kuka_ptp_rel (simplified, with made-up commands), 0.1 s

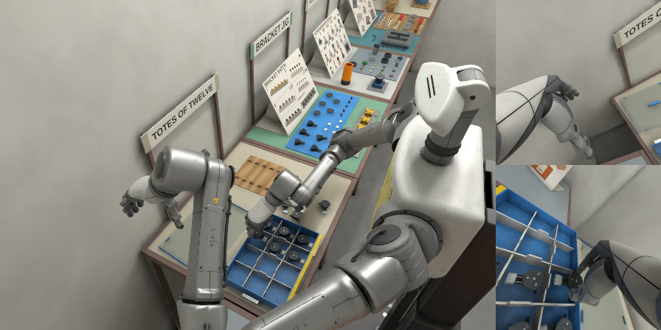R joints 31 33 -68 119 18 -60 21, 488 1 69, 16 -3 -99, 47 88 4, 20, tips 14 25 134, 16 75 135, 7 48 73, -11 45 64. L joints 56 66 -21 126 67 -102 57, 601 307 490, 0 0 -100, -100 0 0, 104, tips 9 10 133, 25 -112 135, 6 -113 135, -11 -113 131. Torso joints 831. Base. Camera 185 668 1133, 32 -64 -70, -91 -41 -3

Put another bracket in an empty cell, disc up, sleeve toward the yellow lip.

R: PTP_REL {A1 -0.45, A2 -0.33, A3 -0.19, A4 -1.18, A5 -0.44, A6 1.00, A7 -0.32}
R: GRIP(4.7)
